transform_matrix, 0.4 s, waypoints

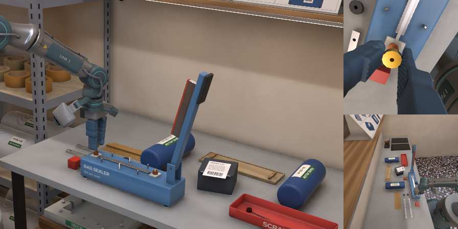R 428 -288 113, -2 -1 -100, -99 13 1, 23. Base. Camera -1101 -1032 854, 90 28 -34, 31 -95 4
matrix: -0.127 -0.992 -0.015 0.428 -0.992 0.127 -0.007 -0.288 0.009 0.014 -1.000 0.113; gripper: 0.023
base: 0.000 0.000 0.000

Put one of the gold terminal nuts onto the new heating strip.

matrix: -0.128 -0.992 -0.015 0.428 -0.992 0.128 -0.007 -0.289 0.008 0.014 -1.000 0.101; gripper: 0.000
